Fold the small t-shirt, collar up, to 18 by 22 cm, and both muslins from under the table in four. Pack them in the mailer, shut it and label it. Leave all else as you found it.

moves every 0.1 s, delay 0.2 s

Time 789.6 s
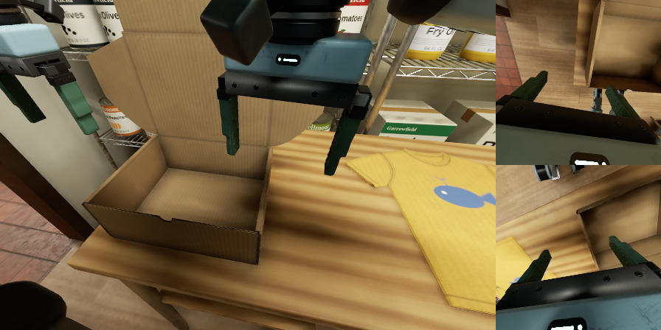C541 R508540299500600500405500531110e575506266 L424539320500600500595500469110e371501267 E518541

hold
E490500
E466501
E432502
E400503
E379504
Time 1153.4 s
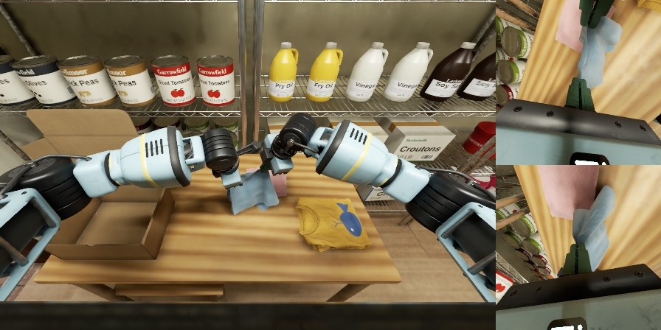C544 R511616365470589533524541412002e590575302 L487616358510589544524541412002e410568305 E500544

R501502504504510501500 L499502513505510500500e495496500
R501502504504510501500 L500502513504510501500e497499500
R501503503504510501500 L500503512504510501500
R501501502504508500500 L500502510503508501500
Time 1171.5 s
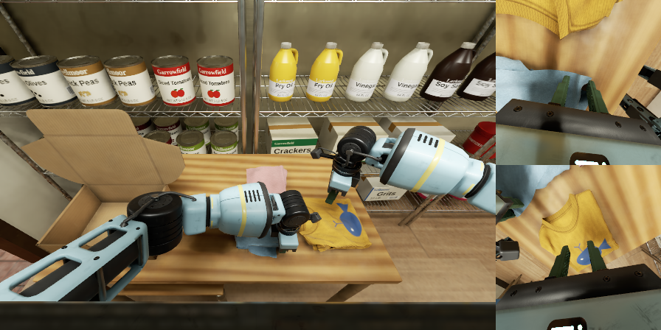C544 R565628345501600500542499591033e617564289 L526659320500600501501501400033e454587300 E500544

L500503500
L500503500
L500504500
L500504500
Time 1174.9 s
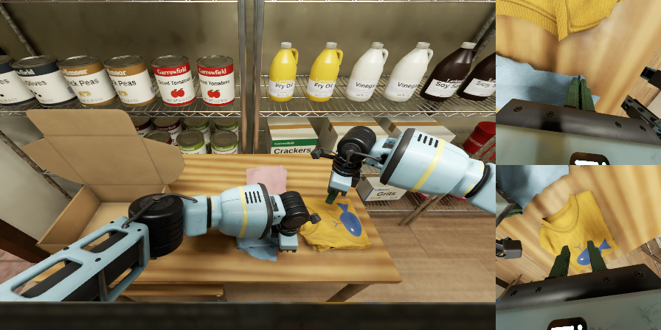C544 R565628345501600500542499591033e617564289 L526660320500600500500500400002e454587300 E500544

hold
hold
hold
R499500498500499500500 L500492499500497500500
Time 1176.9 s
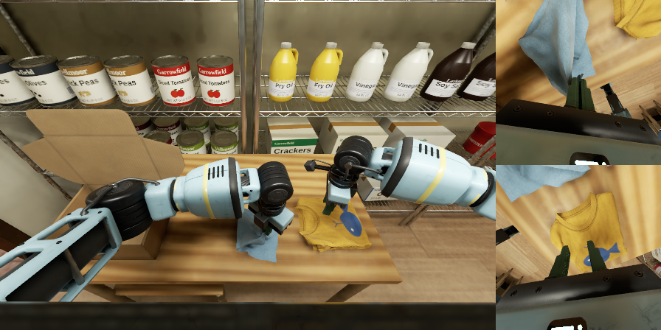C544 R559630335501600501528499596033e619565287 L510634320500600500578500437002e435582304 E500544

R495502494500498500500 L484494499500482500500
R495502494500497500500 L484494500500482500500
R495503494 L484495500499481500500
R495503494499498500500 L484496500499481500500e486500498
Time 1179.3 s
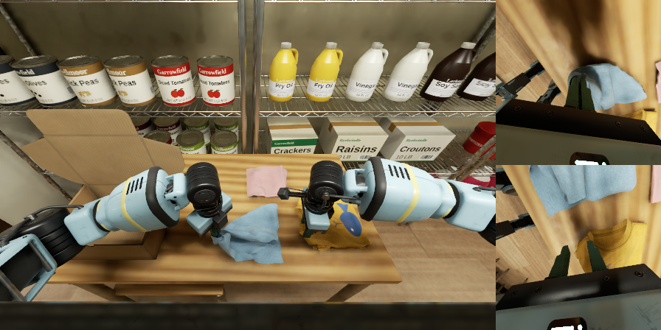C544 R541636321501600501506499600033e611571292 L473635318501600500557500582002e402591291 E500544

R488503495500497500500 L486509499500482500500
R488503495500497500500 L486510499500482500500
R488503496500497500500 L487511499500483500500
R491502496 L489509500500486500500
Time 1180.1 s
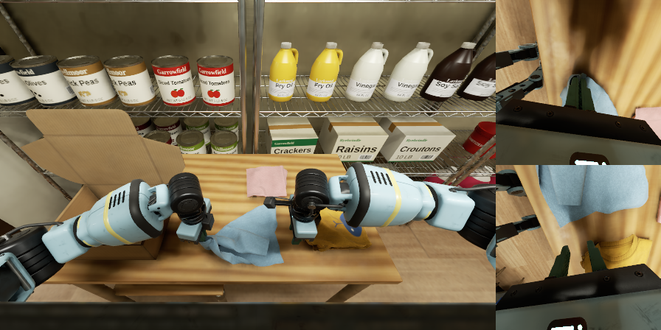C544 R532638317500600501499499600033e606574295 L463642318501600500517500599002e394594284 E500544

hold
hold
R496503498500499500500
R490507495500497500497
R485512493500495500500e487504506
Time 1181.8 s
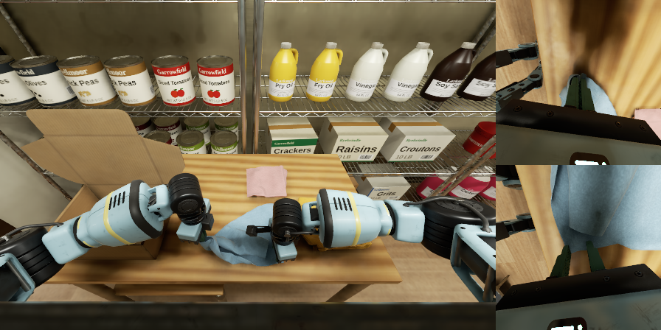C544 R522659312500600500482500598030e595584296 L463642318501600500516500599002e394594284 E500544

hold
R501501500
R501502500
R500503500
R500503500
R500503500
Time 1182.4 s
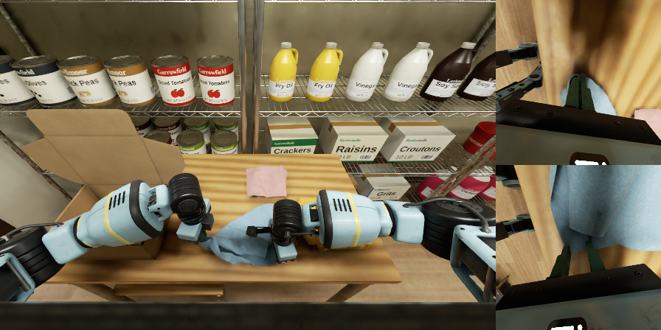C544 R522660312500600500482500598030e595585296 L463642318501600500516500599002e394594284 E500544

R500503500
R500503500
R500503500
hold
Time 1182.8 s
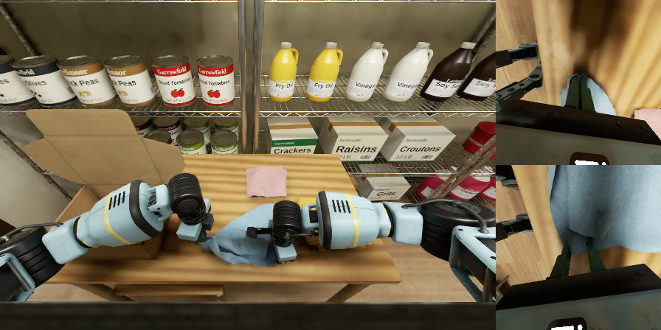C544 R522661312500600500482500598030e594585296 L463642318501600500516500599002e394594284 E500544

hold
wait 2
R500503500500500500493
hold
hold
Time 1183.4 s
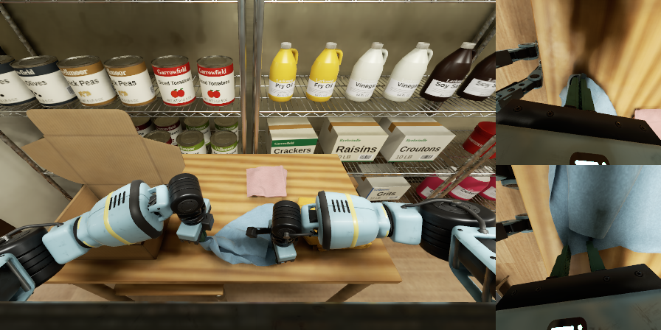C544 R522661312500600500482500598026e594585296 L463642318501600500516500599002e394595284 E500544

hold
R501503500501500500494
hold
R501503500500500500500
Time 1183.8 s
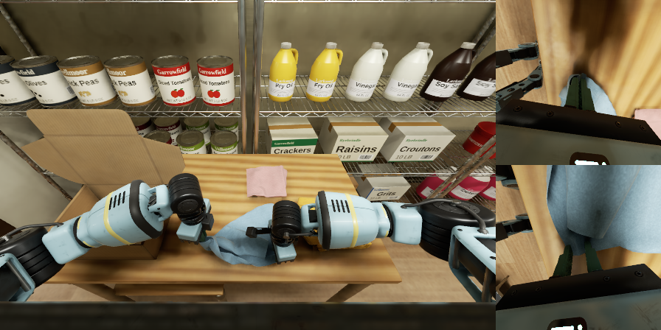C544 R522661312500600500482500598018e594585296 L463642318501600500516500599002e394595284 E500544

hold
R501503500500500500493
hold
hold
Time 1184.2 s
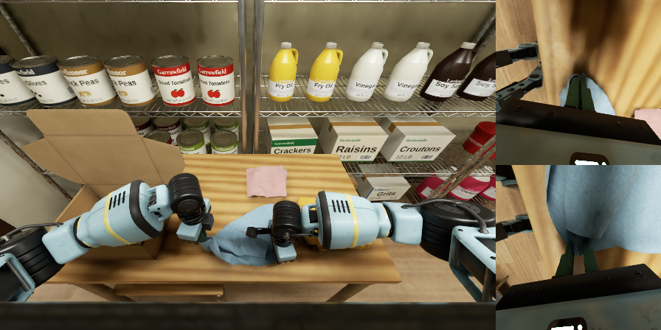C544 R522661312500600500482500598011e595585296 L463642318501600500516500599002e395595284 E500544

hold
R501503500500500500497
R501503500500500500497
R501503500500500500497
hold
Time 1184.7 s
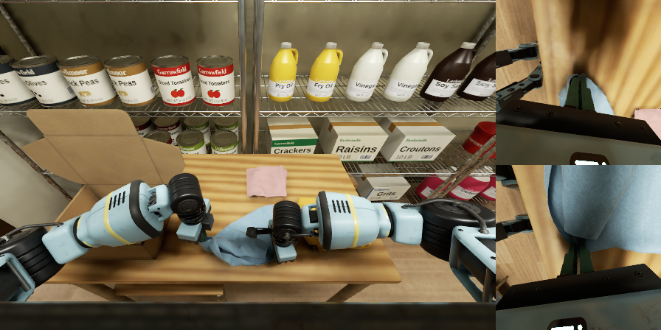C544 R522661312500600500482500598007e595585296 L463642318501600500516500599002e395595284 E500544

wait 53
R501502500
R501501500
R500500500
hold
R500499500
hold
hold
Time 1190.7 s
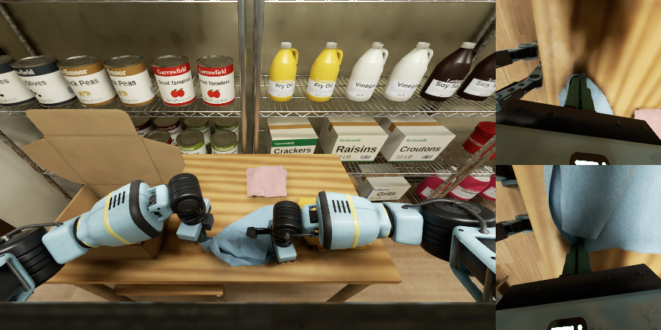C544 R522661312500600500482500598002e595585296 L463642318501600500516500599002e394594284 E500544

hold
R500493500 L499498500
R501486501501501499500 L499495501501500500500
R501477502 L500491501502500500500
R501472502502501500500 L500489501502500500500
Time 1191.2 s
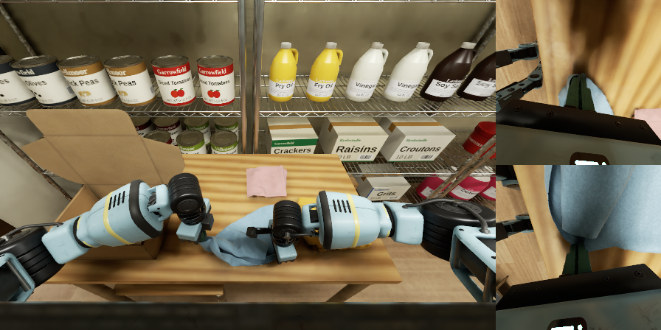C544 R522659312500600501482499598002e595584297 L463641318501600500516500599002e394594284 E500544

R501468503502501500500 L499486502502500500500
R502469503502502500500 L499484502503500500500
R503469504503502501500 L499482502503500500500
R504469505504502501500 L499480502504500499500
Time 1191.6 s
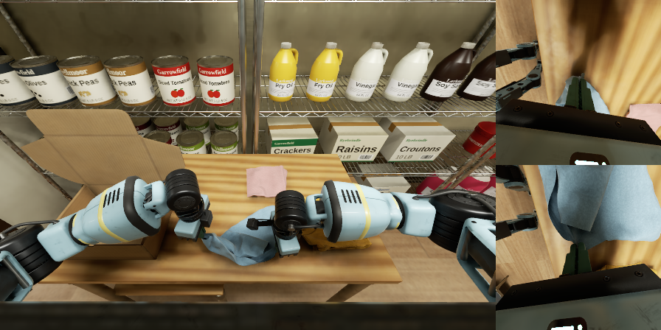C544 R523646313500600504484497599002e598578298 L463636319501600504516496599002e393592285 E500544

R505469505505502501500 L500479503504500499500
R505469506504502501500 L499478503504500499500
R506469506504502501500 L499475503505500499500e496488506
R506469506504502501500 L499474503505500499500
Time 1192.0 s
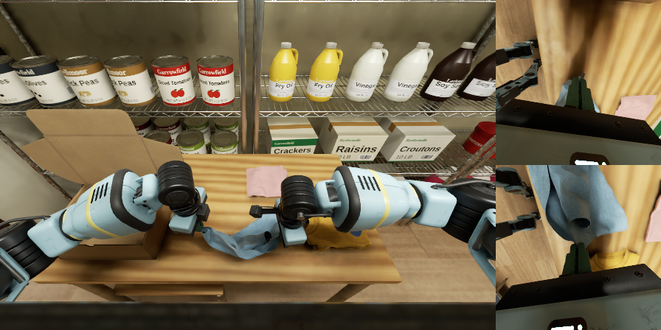C544 R524633315499599510487490599002e601572298 L463627320502600510516490598002e392589286 E500544

R506469505504502501500 L499474502504500500500
R506469506504502501500 L499473502504500500500
R505469506505502501500 L499472503504500499500
R505470505504502501500 L499473503504500499500e496482507
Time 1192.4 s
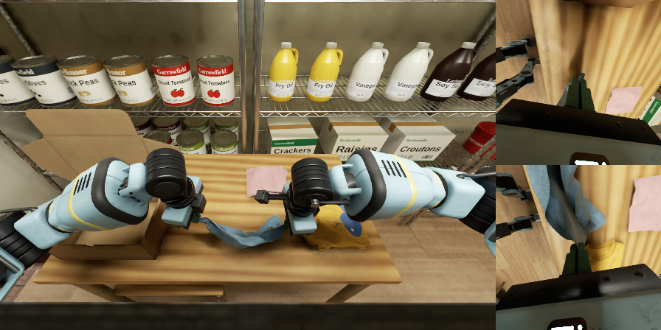C544 R527619318497599516490484598002e605565298 L462616321503599517516483597002e391584289 E500544

R504469505504502501500 L499473503504500499500e494475508
R504468505503502501500 L499473502504500499500e495476507
R503469504503501501500 L499473502503501499500e496478507
R504468504503501501500e504481499 L499472502503501499500e495474507
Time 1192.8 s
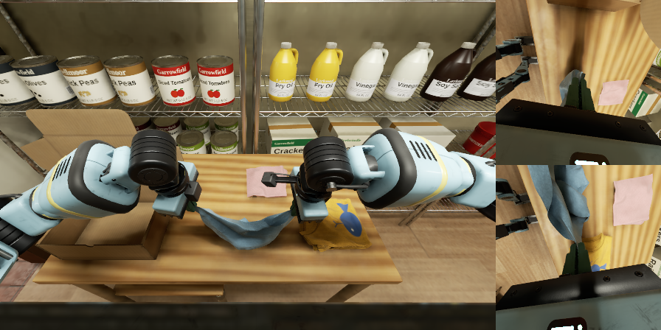C544 R529606320496597522493477597002e607558298 L462604322504597523516477596002e389576292 E500544

R504468504503502501500 L499471502503500499500e494467506
R503467505503502501500 L499470503503500499500e495469505
R503469504503501501500 L499470502503500499500e497474504
R503469504503501502500 L499469503503500499500e497472502
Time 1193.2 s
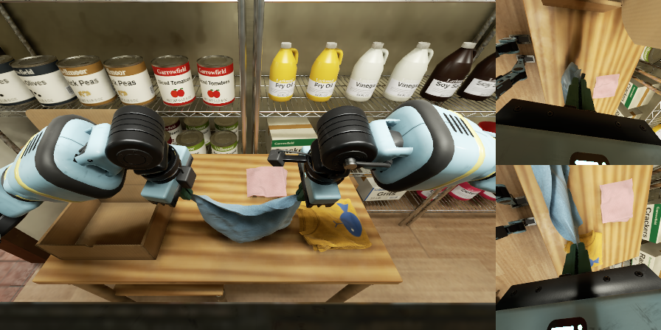C544 R531592322495596527496473596002e609550298 L461592323506596528516472595002e387563294 E500544

R503468504504501502500 L499469502503500500500e496469501
R502469504503502501500 L498470502503500500500e496468499
R502476503502501500500 L499476502503500499500e497477499
R501482502502501500500 L499481502
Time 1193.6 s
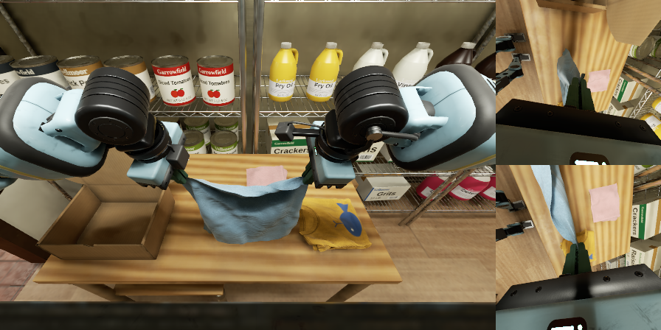C544 R532579324493595532498468595002e609544297 L461579324506595532516468593002e386551295 E500544

R501491501 L500491501
L500496500501500500500
hold
hold
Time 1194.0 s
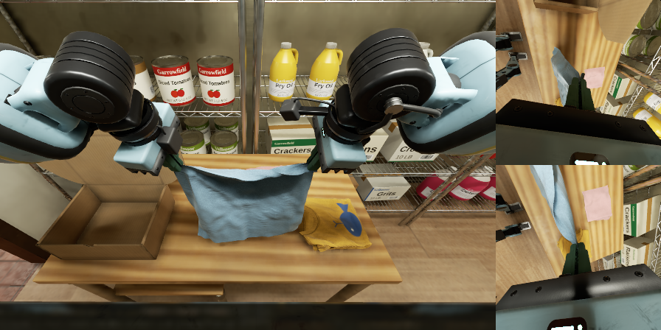C544 R532572325494594534500466594002e609541297 L461572324507594534516465592002e386547295 E500544

R499500500
hold
R500500500
hold
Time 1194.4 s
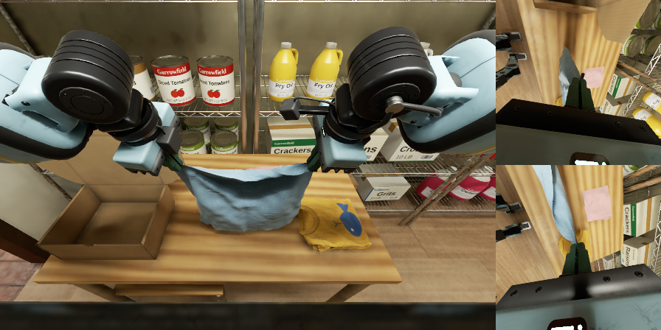C544 R532572325494594534500466594002e609541297 L461572324507594534516465592002e385547295 E500544

hold
hold
hold
hold
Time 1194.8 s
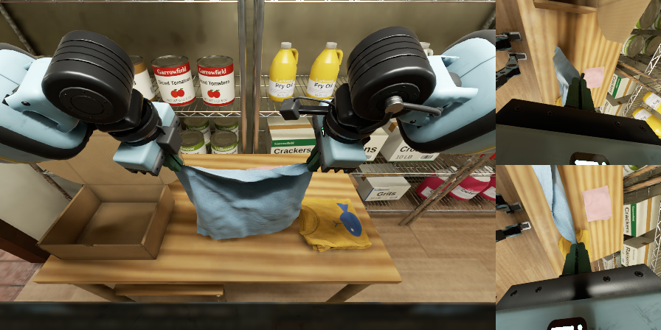C544 R532572325494594534500466594002e609541297 L461572324507594534516465592002e385547295 E500544

hold
hold
hold
hold
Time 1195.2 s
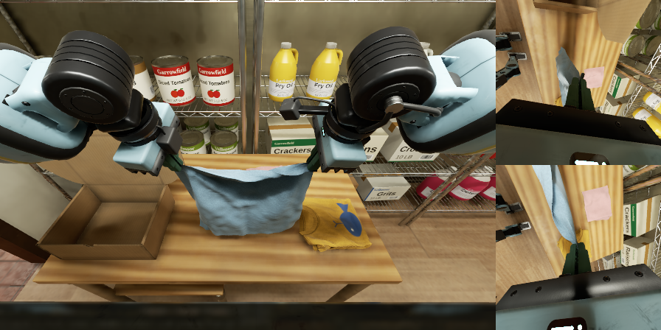C544 R532572325494594534500466594002e609541297 L461572324507594534516465592002e385547295 E500544

hold
hold
hold
hold
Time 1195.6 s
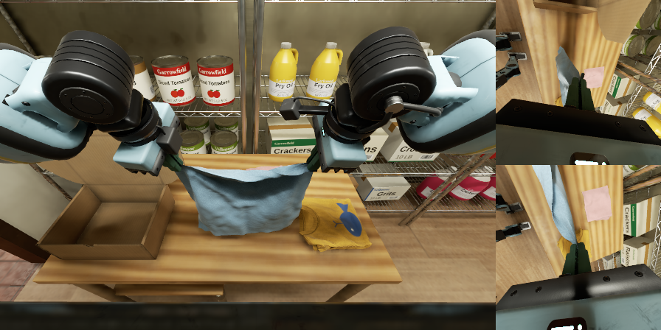C544 R532572325494594534500466594002e609541297 L461572324507594534516465592002e385547295 E500544

hold
hold
hold
hold
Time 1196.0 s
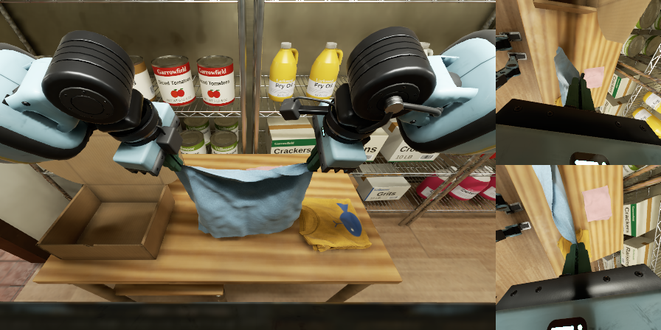C544 R532572325494594534500466594002e609541297 L461572324507594534516465592002e385547295 E500544

hold
hold
hold
hold
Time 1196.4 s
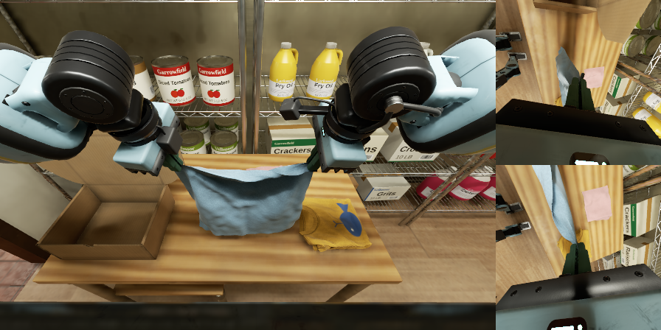C544 R532572325494594534500466594002e609541297 L461572324507594534516465592002e385547295 E500544

hold
hold
hold
hold
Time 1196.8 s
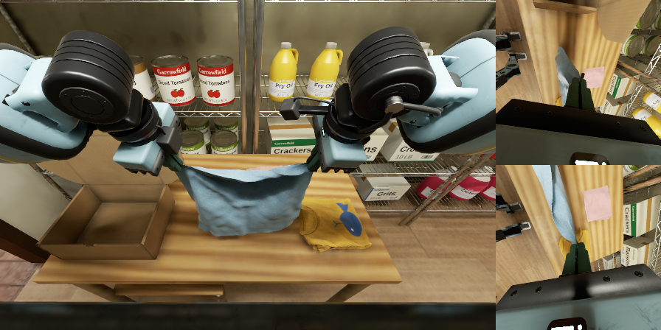C544 R532572325494594534500466594002e609541297 L461572324507594534516465592002e385547295 E500544

hold
hold
hold
hold
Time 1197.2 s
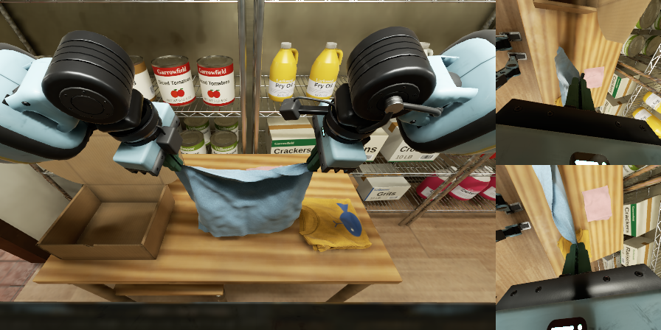C544 R532572325494594534500466594002e609541297 L461572324507594534516465592002e385547295 E500544

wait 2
R500501498 L500501498
R501503495 L499503496
R502504493 L498504493
R502505491 L498505491500500501500
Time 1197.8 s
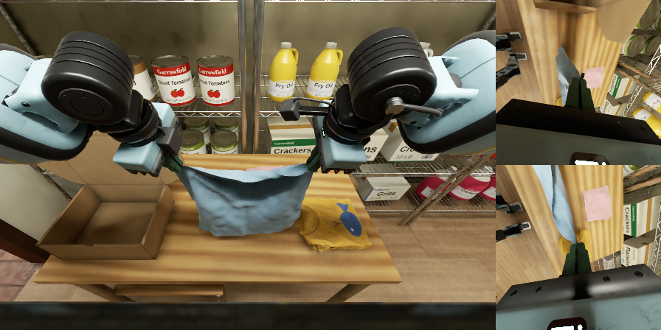C544 R532573324494594534500466594002e609541297 L460572323507594534516465592002e385548294 E500544

R502506490 L498505490
R502506490 L497506490
R502506490500500499500 L497506490
R502506490 L498506490500500501500
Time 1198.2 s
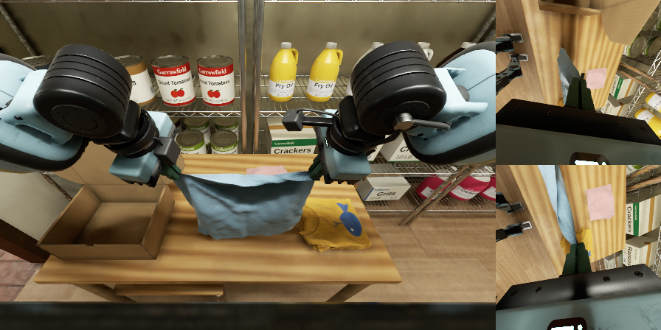C544 R533575320494594534500466594002e611542296 L459575319506594534516465592002e384549293 E500544

R502505492 L498505492
R502503494 L499503494
hold
L499501499
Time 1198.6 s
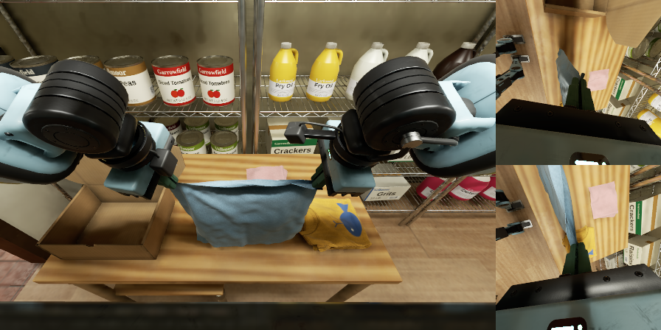C544 R534577316495594534499466594002e612543296 L459577316506594535517465592002e383549293 E500544

hold
L500500500
R500500500
hold
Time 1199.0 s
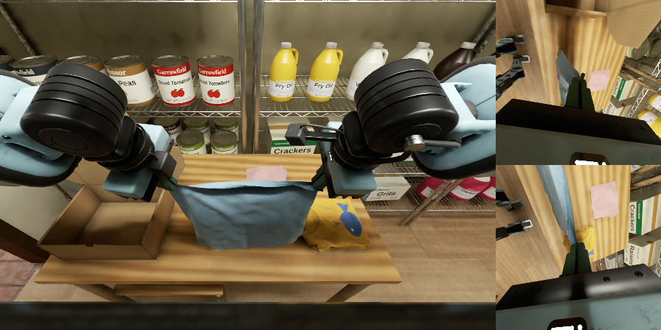C544 R534577316495594534499466594002e612543295 L459577315506594534517465592002e383549292 E500544

hold
hold
hold
hold
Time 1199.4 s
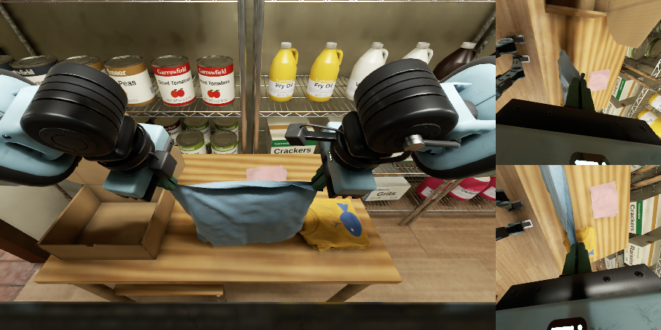C544 R534577316495594534499466594002e612543296 L459577315506594534517465592002e383549293 E500544

hold
hold
hold
hold
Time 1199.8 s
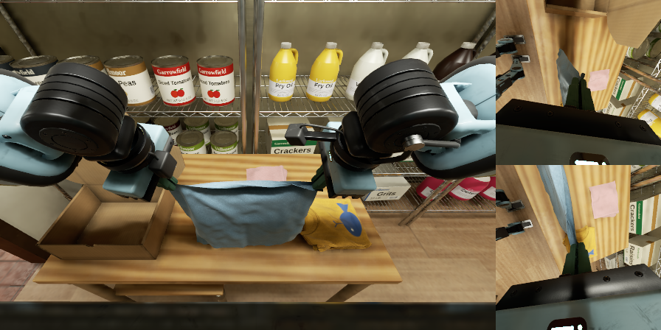C544 R534577316495594534499466594002e612543296 L459577315506594534517465592002e383549293 E500544

hold
R500505496 L500505496
R500510493501500500500 L500510493
R499515492 L500515492501500500500
R499517494502500500500 L501517494502500500500
